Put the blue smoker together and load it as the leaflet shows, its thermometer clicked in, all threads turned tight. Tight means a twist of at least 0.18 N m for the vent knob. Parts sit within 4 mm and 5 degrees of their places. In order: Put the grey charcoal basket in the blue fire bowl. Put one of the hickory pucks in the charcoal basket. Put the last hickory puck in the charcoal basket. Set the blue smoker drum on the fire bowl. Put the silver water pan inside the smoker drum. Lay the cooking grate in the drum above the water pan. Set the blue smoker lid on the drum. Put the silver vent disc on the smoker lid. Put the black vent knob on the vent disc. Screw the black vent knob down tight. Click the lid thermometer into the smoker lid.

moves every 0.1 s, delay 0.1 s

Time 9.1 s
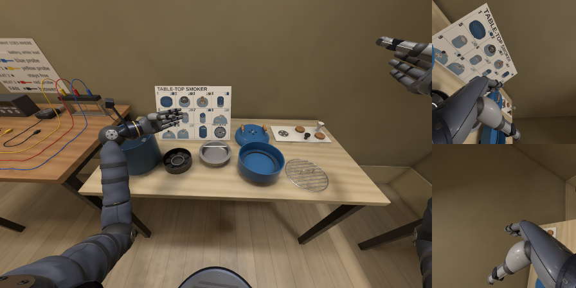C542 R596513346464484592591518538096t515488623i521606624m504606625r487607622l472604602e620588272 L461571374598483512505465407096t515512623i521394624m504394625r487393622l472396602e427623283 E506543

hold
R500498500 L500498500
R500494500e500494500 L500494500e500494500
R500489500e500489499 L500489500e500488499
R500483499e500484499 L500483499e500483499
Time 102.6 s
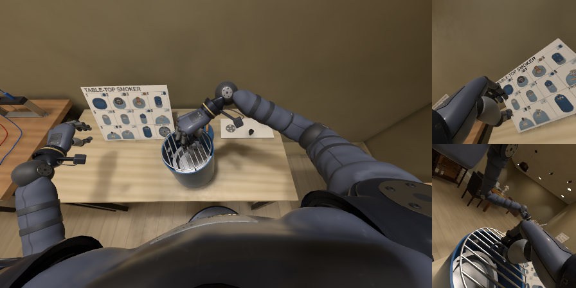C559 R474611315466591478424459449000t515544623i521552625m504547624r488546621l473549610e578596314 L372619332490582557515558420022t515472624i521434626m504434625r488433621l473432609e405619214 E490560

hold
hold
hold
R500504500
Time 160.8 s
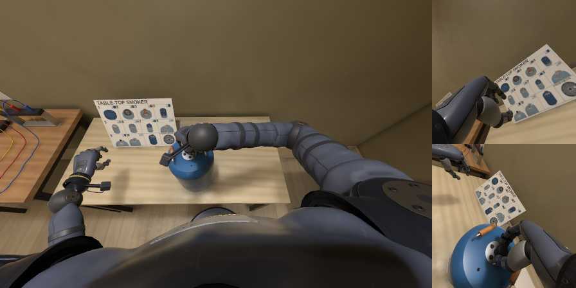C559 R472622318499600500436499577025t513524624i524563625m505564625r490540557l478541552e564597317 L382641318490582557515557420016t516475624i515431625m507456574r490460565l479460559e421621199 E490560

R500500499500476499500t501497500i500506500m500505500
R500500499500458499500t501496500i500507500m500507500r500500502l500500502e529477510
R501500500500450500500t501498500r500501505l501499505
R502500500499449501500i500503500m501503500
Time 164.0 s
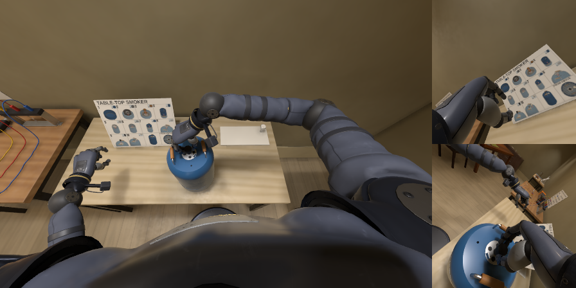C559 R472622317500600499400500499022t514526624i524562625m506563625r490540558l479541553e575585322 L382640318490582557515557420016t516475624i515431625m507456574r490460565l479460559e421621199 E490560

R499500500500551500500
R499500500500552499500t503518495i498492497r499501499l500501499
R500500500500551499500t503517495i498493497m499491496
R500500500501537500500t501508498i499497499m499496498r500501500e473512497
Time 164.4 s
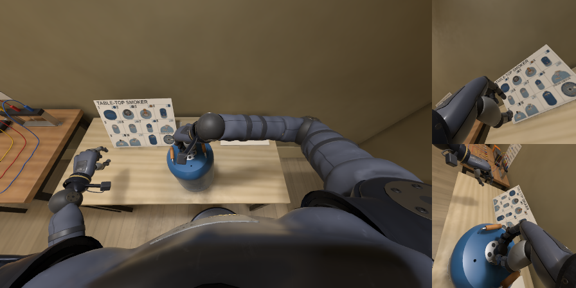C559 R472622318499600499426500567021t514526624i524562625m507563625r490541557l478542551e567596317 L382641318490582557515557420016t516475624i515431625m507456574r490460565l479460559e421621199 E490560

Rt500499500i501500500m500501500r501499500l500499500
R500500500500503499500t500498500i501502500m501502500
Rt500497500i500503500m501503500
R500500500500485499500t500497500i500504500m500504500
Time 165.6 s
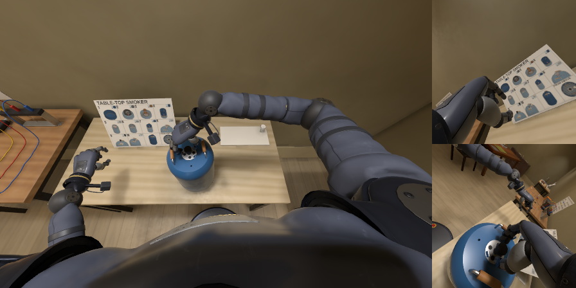C559 R472622317500600500411500455037t515521624i523572625m507572625r490539564l478539559e571580326 L382641318490582557515557420016t516475624i515431625m507456574r490460565l479460559e421621199 E490560

R500500500500449500500r500500502
R500499500500449500500
R500499500500449500500r500501501
R501500500500448500500t500504501i500496501m499495500
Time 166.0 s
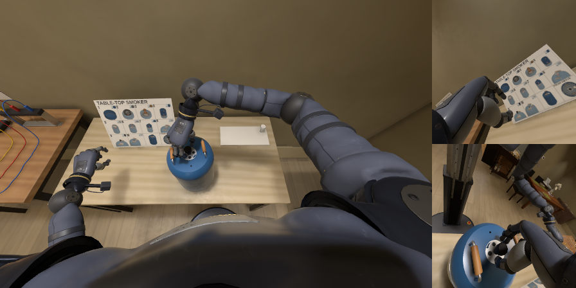C559 R472622317500600500465500406037t515521624i523572625m507572625r490540566l478539560e554578328 L382641318490582557515557420016t516475624i515431625m507456574r490460565l479460559e421621199 E490560

R501500500500448500500e454487501
R501500500500460500500t500505500i500495500m500495500e466485501
R500500500500481500500t500506500i500493500m500495500
Rt500506500i500493500m500495500
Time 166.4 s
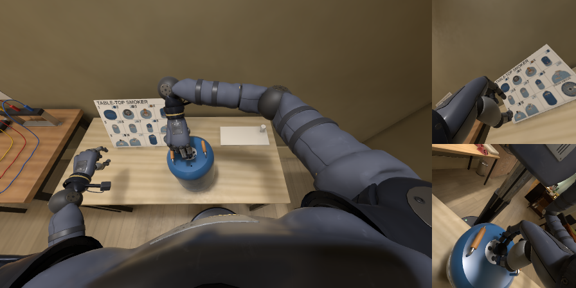C559 R473622317500600499520499402026t515525625i524566626m506566626r490540566l478539560e541573329 L382641318490582557515557420016t516475624i515431625m507456574r490460565l479460559e422621199 E490560

Rt500501500i500494500m500495500
Rt500503499i500497499m500499499
R500501500501511500500t501512497i499495498m500496498r500500499l501500499
R500501500501531499500t502520494i499492497m500493497r500500497l501500497e527505502
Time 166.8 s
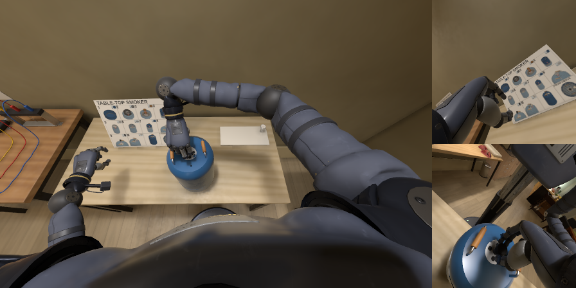C559 R473622317500600500514500401023t514526625i524564626m506564625r490540566l479539559e542573329 L382640318490582557515558420016t516475624i515431625m507456574r490460565l479460559e421621199 E490560

R500500500500546500500t503523493i498489497m500491497
R501500500500551501500r500500497l501500497
R500500500500551501500i498489496m499491496r500500497l501501497e547507497
R500500499500551500500
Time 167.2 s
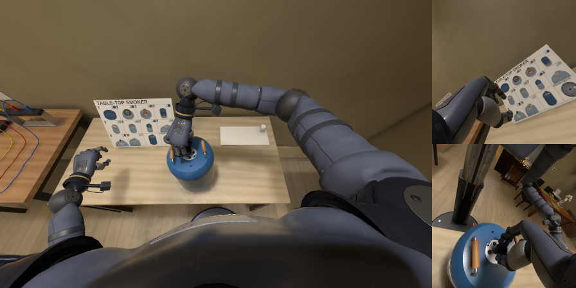C559 R472622317500600500446500416021t514527624i524563626m506564625r491540562l479539556e559577328 L382640318490582557515557420016t516475624i515431625m507456574r490460565l479460559e421621199 E490560

R499500500500551500500r499500497l500500498
R499500500500550500500i498489497r499500497l500500498
R499500499500549501500e525515488
R499500499500549501500e515532482
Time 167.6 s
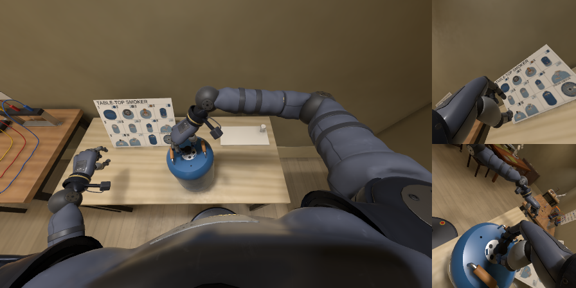C559 R472622317500600500403500474021t514527624i524563626m506563625r490540558l479540553e573579325 L382640318490582557515558420016t516475624i515431625m507456574r490460565l479460559e421621199 E490560

R499500500499550500500t504522493m500492497r500501498l500501499
R499500500500551500500e493527487
R499500500500551500500
R499500500500552500500t505522494r500501499l500501499
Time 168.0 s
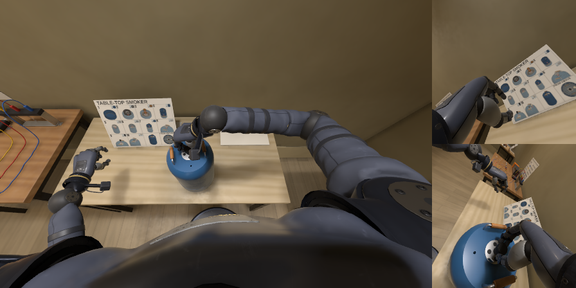C559 R472622318499600499411499546021t514527624i524563626m506563625r490541557l479541552e572592319 L382640318490582557515558420016t516475624i515431625m507456574r490460565l479460559e421621199 E490560

R499500501500544499500t503513497i499493498m500495498e468516496
R499500500500525499500t500502500i500499500m500499500r500500501l500500501
R499500500t500499500i500501500m500501500r500499501l500499501
Rt501498500i500503500m500503500
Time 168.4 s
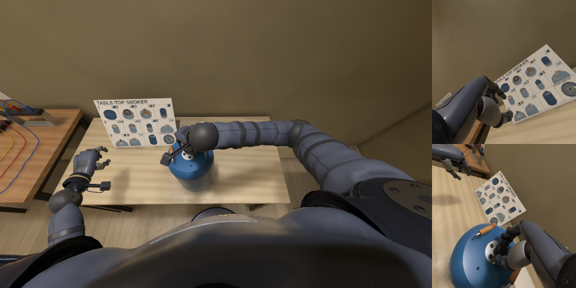C559 R472622318499600500437499577024t513525625i524564626m506564625r490541557l478541552e565596318 L382640318490582557515557420016t516475624i515431625m507456574r490460565l479460559e421621199 E490560

R500500500500491499500t501497500i500504500m500504500
R500501499500472499500t501495500i500508500m500506500r500500501l501500501e521484507
R500501500500456499500i500507500m500506500r500500502l501499504
R501500500500450500500t501498500r500501504
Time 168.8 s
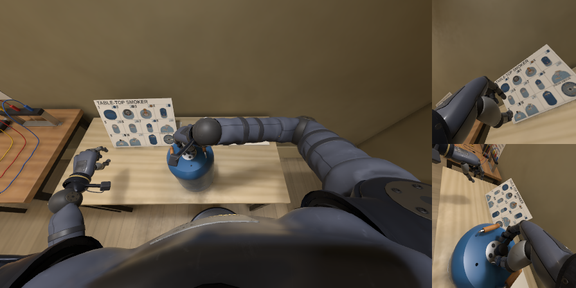C559 R472622317500600500413500550035t514521625i524571626m506570625r490540559l479540554e571591320 L382640318490582557515558420016t516475624i515431625m507456574r490460565l479460559e421621199 E490560

R502500500500449501500r500500504l500499502
R501500500500450501500l500500502
R500500500499450500500r500500502
R499500500499451500500r500500502
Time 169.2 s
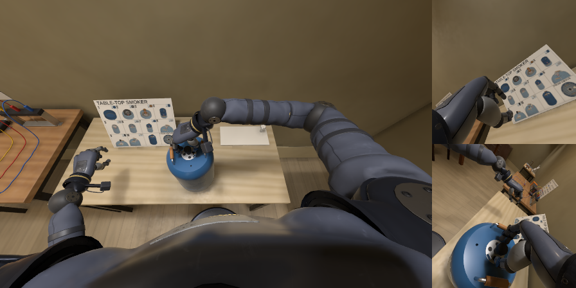C559 R472623317500600500402500479037t514520625i524573626m506572625r490540563l478539557e574581325 L382640318490582557515558420016t516475624i515431625m507456574r490460565l479460559e421621199 E490560

R500500500499451500500r500500502l500500502
R500500500499450500500r500500502
R501499500500449500500r500500502
R501500500500448501500m501500500l501500501
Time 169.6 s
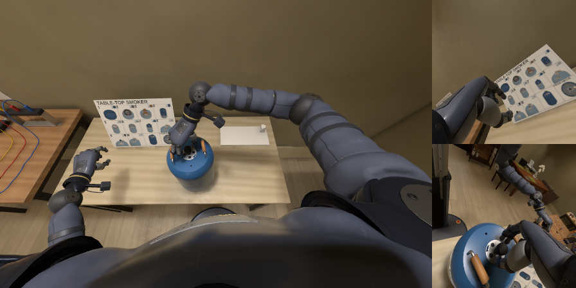C559 R472622317501600500442500419037t515520625i524573626m506572625r490540565l478539559e561578328 L382640318490582557515557420016t516475624i515431625m507456574r490460565l479460559e421621199 E490560

R500500500500448500500t500507499i500493499m501495500
R500500500500449500500
R500500500500454500500t500506500i500494500m500495500
R501500500500472500500t500499500i500496500m500495500
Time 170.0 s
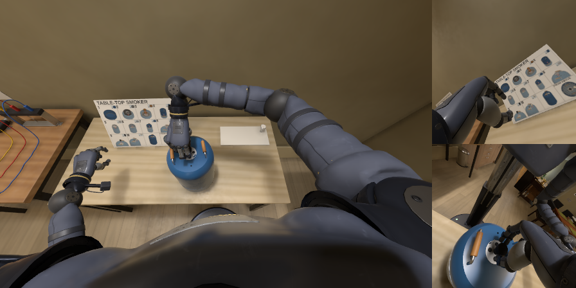C559 R473622317500600499511499401027t515525624i524566625m507568625r490540566l479539559e542575328 L382640318490582557515557420016t516475624i515431625m507456574r490460565l479460559e421621199 E490560

R501500499501490499500i500496500m500495500
Ri500495500m500495500
Ri499495500m499500500
R500500501500500500500i499497500m500501500
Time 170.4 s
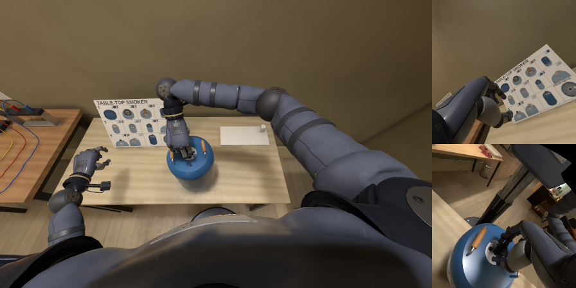C559 R473622317501600500520500402025t515523624i524562626m506564626r490540566l479539559e540574328 L382640318490582557515558420016t516475624i515431625m507456574r490460565l479460559e421621199 E490560

Rt501509499i499497499m500496499r500500499
R500501501500513500500t501513498i499495498m500493498r500500497l500500497e512500502
R500501501501534500500t501510498i499495498m500494498
R500500500501547500500t501510498i499494498m499494498r500500497
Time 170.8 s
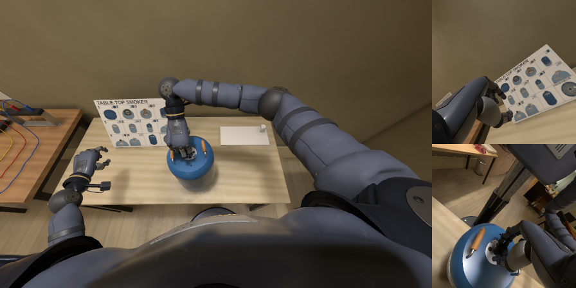C559 R473622317501600500498500400023t515525624i524563626m507563626r490540564l479539557e546575329 L382640318490582557515558420016t516475624i515431625m507456574r490460565l479460559e421621199 E490560

R500500500500551501500t501512497i499493498m499493497r500500497l501501498
R500501500500552501500t502514496i499492497m499492496l501501498e547508496
R500501500500552500500t502516495i498491497m500491496r500500497l501501498
R500500500500551500500t503518495i498490497m500490496r500500497l500500498
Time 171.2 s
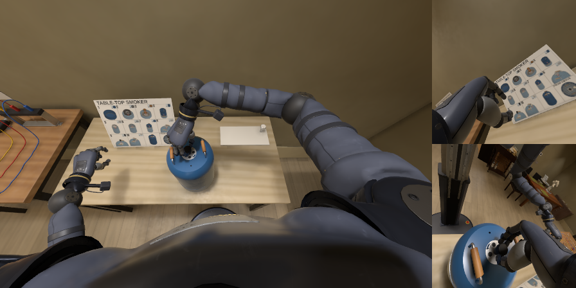C559 R472622317501600500430501429022t514526624i524562625m506563625r491540561l479540555e564579327 L382640318490582557515558420016t516475624i515431625m507456574r490460565l479460559e421621199 E490560

R500500500500550501500t503519495l500500498
R500500500500550501500r499501497l500500498e525515487
R500500500500550501500l500501498
R500500500500550500500e505523487
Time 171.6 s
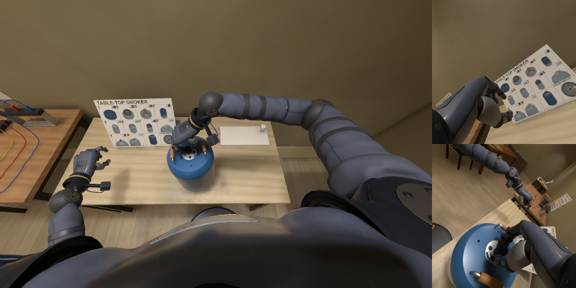C559 R472623317500600499400500494021t514526624i524562625m506563625r490541557l479541552e575584323 L382641318490582557515558420016t516475624i515431625m507456574r490460565l479460559e421621199 E490560

R499500500500550500500
R499500500501552500500r500502499l500501499
R499500500501552500500
R499500500501543500500t502511498i499495498m500495498r500501500
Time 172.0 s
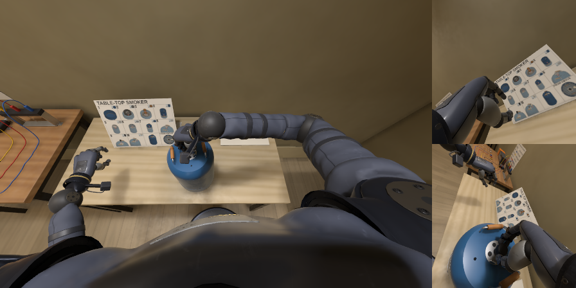C559 R472623318500600499423500563021t514526624i524561625m506563625r490543556l478542551e568594318 L382641318490582557515557420016t516475624i515431625m507456574r490460565l479460559e421621199 E490560

R499500500501523500500t500501500i500499500m500499500r500499501l500499501
R500500499t500499500i500501500m500501500
R501500499500500500500t501498500i500503500m500503500
R500500500500489500500t501497500i500504500m500504500
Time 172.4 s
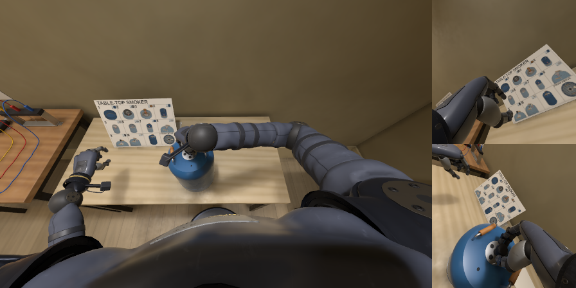C559 R472623318499600500437499577025t513524624i524563625m506565625r490542557l478541552e564597317 L382641318490582557515558420016t516475624i515431625m507456574r490460565l479460559e421621199 E490560

R500500500500470499500t501494500i500510500m500508500r500499501l501500501
R501500499500455499500t501497500r500499504e530475511
R501500499500450500500t501500500i500506500l501498505
R501500500499449501500i500501500
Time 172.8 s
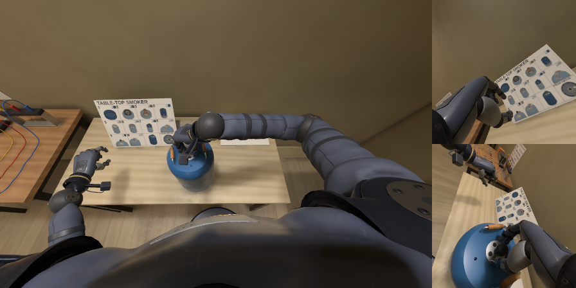C559 R472623317501600500405501531038t514520624i524573626m506573626r490540560l479540554e573588321 L382640318490582557515558420016t516475624i515431625m507456574r490460565l479460559e421621199 E490560

R500500500499450501500r500501504l500499503
R500499501499451501500l500500502
R500499500499451501500r500501503l500500502
R500500500500451500500r500500502
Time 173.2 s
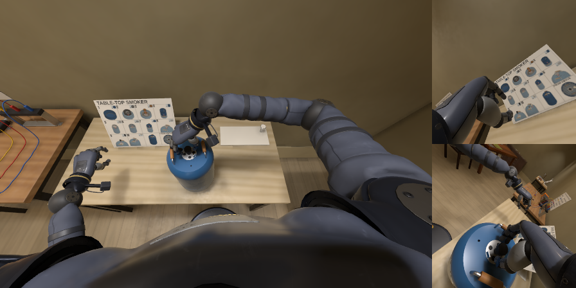C559 R472623317500600500408500460036t515521624i524572626m506573626r490541564l479539558e572580325 L382640318490582557515557420016t516475624i515431625m507456574r490460565l479460559e421621199 E490560

R500500499500450500500l500500502
R500500499500449500500r500499501
R500499500500448500500r500499501
R501500500500448500500t500505500i500494500m500495500
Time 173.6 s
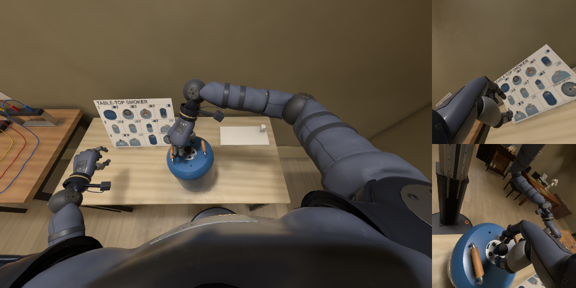C559 R472623317500600500460500408036t515521624i524572626m506573626r490541566l478539560e555578328 L382640318490582557515557420016t516475624i515431625m507456574r490460565l479460559e421621199 E490560

R501500500500449500500
R501500500500455500500t500505500i500494500m500495500e461485501
R500499500500474500500t500499500i500494500m500494500
R500500500t500499500i500494500m500495500
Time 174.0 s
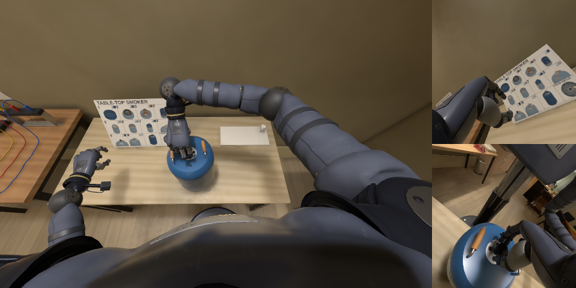C559 R473623317500600499519499402026t515525625i524565626m506567626r490540566l478539560e541573328 L382641318490582557515557420016t516475624i515431625m507456574r490460565l479460559e421621199 E490560

R501501500500499500500i500494500m500494500
Ri499500500m500494500
Rt500506499i499496499m500497499
R500501501501507499500t501515497i498493497m500495497r500500497l501500498
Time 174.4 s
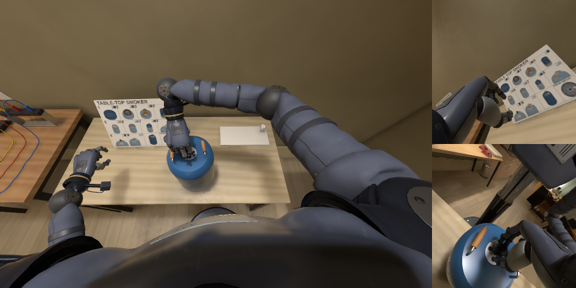C559 R473623317500600499520499402024t515523625i524563626m506562626r490540566l478539560e540573329 L382640318490582557515558420016t516475624i515431625m507456574r490460565l479460559e421621199 E490560

R500501501501525499500t502521494i498489496m500492495e521503502
R500500500500543500500t502518495m500492496r500500497l501500497
R500500500500550501500t502519494m500491496r500500497l501500497
R500500500500551501500r500500497e547508497
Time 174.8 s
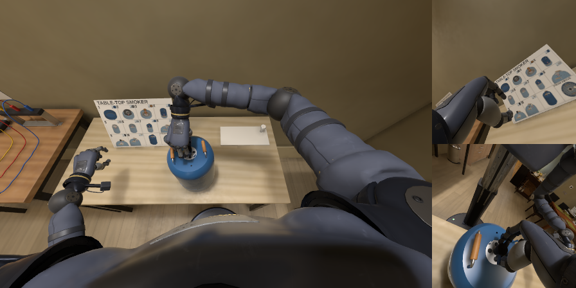C559 R472623317501600500468500405022t514526624i524562625m506563625r490540562l479539556e553577329 L382641318490582557515558420016t516475624i515431625m507456574r490460565l479460559e421621199 E490560

R500500500500552500500t503519495i498489497r500500497l500500498
R500500500500552500500r500500497l500500498
R500500500500551501500
R500500499500549501500r500501497l500501498e528510490
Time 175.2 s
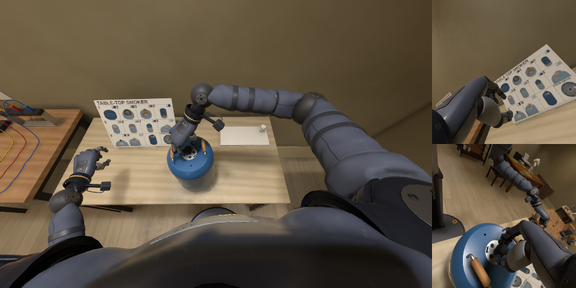C559 R472623317501600500412500453022t514526624i524562626m507563625r490540559l479539554e571578327 L382641318490582557515558420016t516475624i515431625m507456574r490460565l479460559e421621199 E490560

R500500499500548501500e517528483
R500500500500549500500e507533482
R500500500500551500500t505520494r499501499l500501499
R499500500501552500500
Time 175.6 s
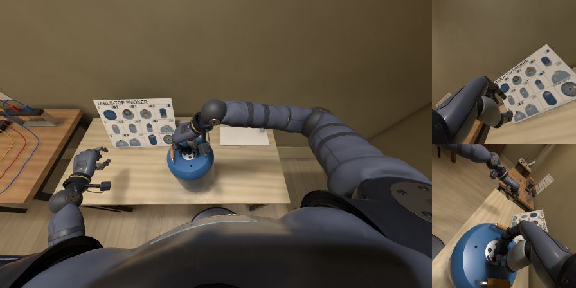C559 R472623318500600499403500523022t514526624i524562626m507563625r490541557l479541552e574589320 L382641318490582557515557420016t516475624i515431625m507456574r490460565l479460559e421621199 E490560

R499500500501552500500
R499500500501548500500t503515496i499492497m499493497r500501499e467520494
R499500499501531500500t501505499i500497499m500498499r501500500
R499500499t500499500i500501500m500501500
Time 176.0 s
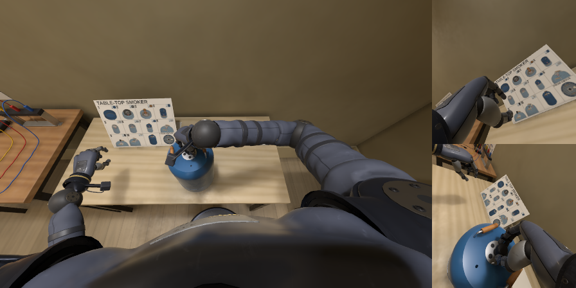C559 R472623318499600500436499576022t514525624i524562626m506563625r490542556l478541552e565597317 L382640318490582557515557420016t516475624i515431625m507456574r490460565l479460559e421621199 E490560

R500500500500501499500t500498500i499502500m500502500r500499500
R500500500500496499500t500497500i499504500m500503500
R500500499500478499500t500496500i500504500m500504500e516487506
R500500499500459499500t501495500i500510500m500507500r500499502l501498502
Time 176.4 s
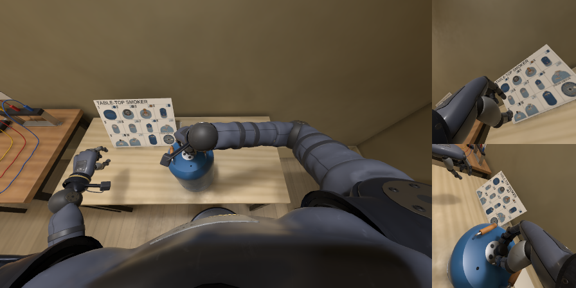C559 R472623318500600500427500568029t513522624i523565626m506566625r490541556l478541552e567595318 L382640318490582557515558420016t516475624i515431625m507456574r490460565l479460559e421621199 E490560

R501500500500451500500t501498500i500507500m500506500r500499506l500498506
R501500500499449501500t501501500
R501499500499449501500
R500499500500450501500r500500502
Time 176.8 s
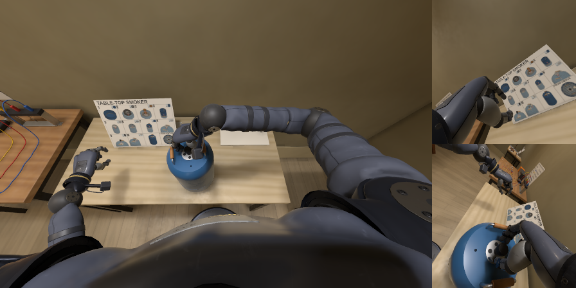C559 R472623317501600500400501502037t514520624i523572626m506572625r490540562l478539557e575584323 L382640318490582557515558420016t516475624i515431625m507456574r490460565l479460559e421621199 E490560

R500499500500451501500r500500502l501500502
R500499500499451500500r500500502
R500500500499450500500r500500502
R500500500499449501500r500500502l500500501
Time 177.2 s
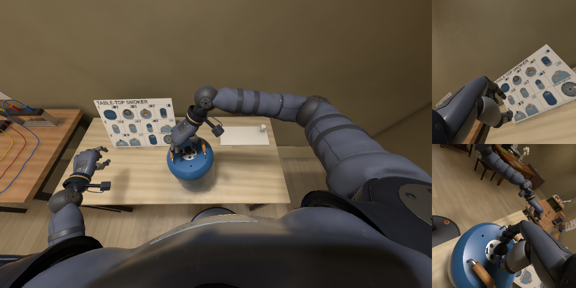C559 R472623317501600500424500435036t514521624i523572626m506572625r490540565l479539559e566579327 L382640318490582557515557420016t516475624i515431625m507456574r490460565l479460559e421621199 E490560

R500500500500449501500
R501499500500449500500t501502500i500497500m500498500
R501500499500449500500t501505500i500494500m500495500
R500500500500450500500i500494500
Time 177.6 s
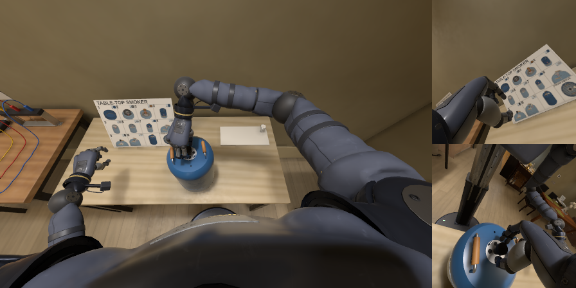C559 R473623317500600499480499402034t515522624i523571626m506571625r490540566l479539560e553578328 L382640318490582557515557420016t516475624i515431625m507456574r490460565l479460559e421621199 E490560

R500500500501466500500t500504500i500494500m500495500
R500500500501486499500t500498500i500494500m500495500
Ri500496500m500495500
Ri500499499m500495500
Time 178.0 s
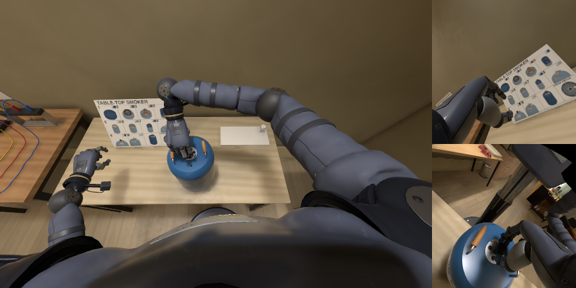C559 R473623317501600499520499402026t515523624i524564626m506564625r490540566l479539560e540575328 L382640318490582557515558420016t516475624i515431625m507456574r490460565l479460559e421621199 E490560

R501500501m500498500
R500500501500500500500t500507499i500494499m500497499r500500499l500500499
R500500501500501500500t501514497i499491498m500495497r500500497l501500497
R500500501500517500500t501517496i499490497m500493496e515501502
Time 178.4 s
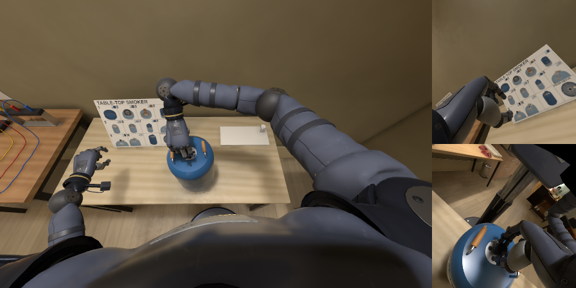C559 R473623317501600499519499402023t515525624i524563626m506563625r490540565l479539559e540575328 L382640318490582557515558420016t516475624i515431625m507456574r490460565l479460559e421621199 E490560

R500501501501537500500t501513497i498492497m500494497r500500497
R501500500500548501500t502514496i498491497m499493497r500500497l501500497
R501500500500552501500t502516496i498490497m499492497e548510498
R500500500500552500500t503518495m499491497r500500497
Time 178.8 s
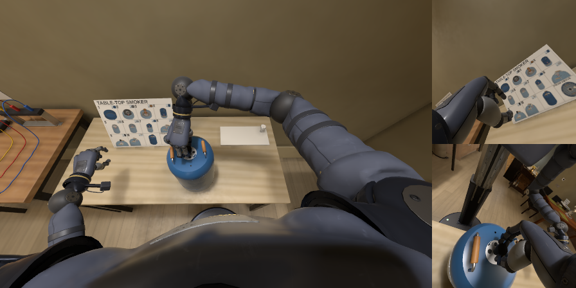C559 R472623317500600500458500409022t514526624i524562625m506563625r491540561l480539555e556578328 L382640318490582557515557420016t516475624i515431625m507456574r490460565l479460559e421621199 E490560

R499500500500552500500i498489497r500500497l500500498
R499500500500551501500l500500498
R500500500500550501500r499501498
R500500500500549501500t503519495l500501499e522516487
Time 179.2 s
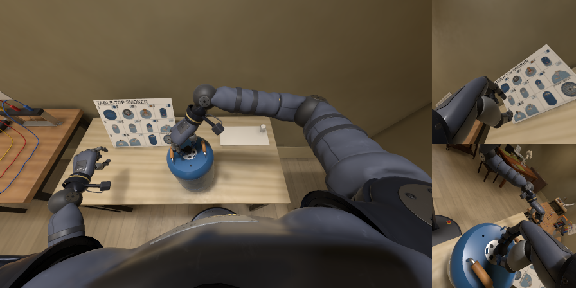C559 R472622318500600500407500463021t514526624i524562625m506562625r491540558l479539553e572580326 L382640318490582557515558420016t516475624i515431625m507456574r490460565l479460559e421621199 E490560

R500501499500549500500
R500500499500550500500e502523487
R500501499500551500500t504519495r500501499l500501499
R499500500500552500500
